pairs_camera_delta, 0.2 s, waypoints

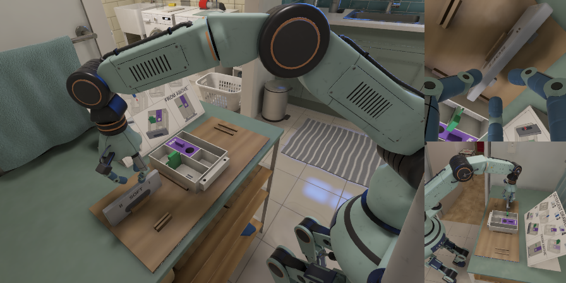R -204 86 568, 5 77 63, -86 -28 42, 35, tips 0 -26 146, 22 13 147, -22 13 147. Base. Camera 1327, -5 -77 -63

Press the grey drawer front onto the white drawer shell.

position x=-9 y=+17 z=-3 rotation rx=+0.3 ry=+4.8 rz=+4.0 grip=-1 thumb thumb_x=+0 thumb_y=+0 thumb_z=+0 index index_x=+0 index_y=+0 index_z=+0 middle middle_x=-1 middle_y=+0 middle_z=+0 | base forward=+0 left=+0 turn_left=+0.0
